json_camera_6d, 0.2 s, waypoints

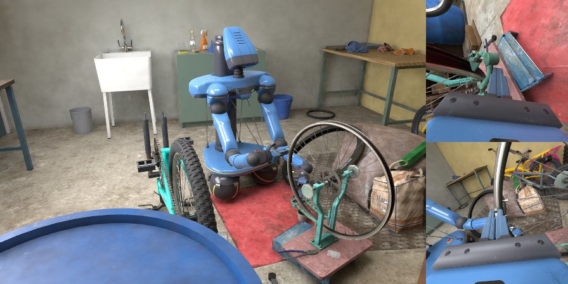R 392 52 1756, 83 -17 53, 54 48 -69, 5. L 501 340 1869, -34 80 -50, 25 59 77, 0. Base. Camera 1270, -2 -93 -38
{"right": {"position": [0.392, 0.052, 1.756], "rotation": [0.138, -0.864, -0.484, 0.541, 0.475, -0.694], "gripper": 0.005}, "left": {"position": [0.501, 0.340, 1.869], "rotation": [-0.906, -0.139, 0.400, 0.251, 0.586, 0.770], "gripper": 0.000}, "base": [0.000, 0.000, 0.000]}

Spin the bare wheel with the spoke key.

{"right": {"position": [0.392, 0.078, 1.773], "rotation": [0.150, -0.900, -0.410, 0.545, 0.421, -0.726], "gripper": 0.000}, "left": {"position": [0.501, 0.339, 1.868], "rotation": [-0.906, -0.138, 0.399, 0.249, 0.589, 0.769], "gripper": 0.000}, "base": [0.000, 0.000, 0.000]}
